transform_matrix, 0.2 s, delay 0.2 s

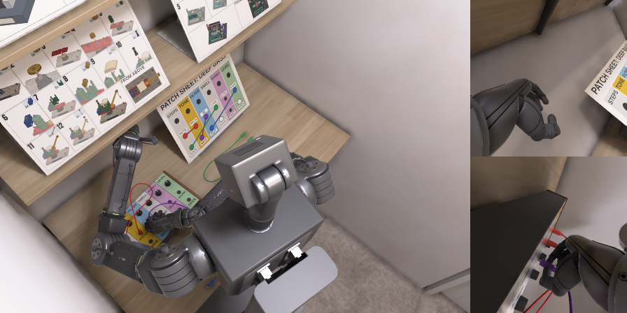R 395 182 879, 88 32 -36, -33 94 3, 1, tips 14 29 89, 15 47 92, 6 38 53, -9 36 46, -18 36 42. L 639 70 1107, 44 -29 -85, -85 16 -50, 12, tips 14 -22 90, 14 -57 91, 5 -36 62, -9 -34 55, -18 -32 50. Base. Camera -154 258 2187, 39 -32 -86, -56 -83 6
right matrix: -0.349 -0.330 0.877 0.395 -0.089 0.943 0.320 0.182 -0.933 0.034 -0.358 0.879; gripper: 0.001; thumb: 0.014 0.029 0.089; index: 0.015 0.047 0.092; middle: 0.006 0.038 0.053; ring: -0.009 0.036 0.046; little: -0.018 0.036 0.042
left matrix: -0.284 -0.851 0.441 0.639 -0.943 0.164 -0.290 0.070 0.175 -0.499 -0.849 1.107; gripper: 0.012; thumb: 0.014 -0.022 0.090; index: 0.014 -0.057 0.091; middle: 0.005 -0.036 0.062; ring: -0.009 -0.034 0.055; little: -0.018 -0.032 0.050
base: 0.000 0.000 0.000

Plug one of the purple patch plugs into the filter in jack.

right matrix: -0.351 -0.330 0.877 0.397 -0.093 0.944 0.318 0.180 -0.932 0.030 -0.361 0.864; gripper: 0.000; thumb: 0.017 0.047 0.078; index: 0.020 0.029 0.078; ring: -0.009 0.036 0.047; little: -0.019 0.035 0.042
left matrix: -0.284 -0.852 0.440 0.641 -0.943 0.164 -0.290 0.070 0.175 -0.498 -0.850 1.107; little: -0.018 -0.032 0.049
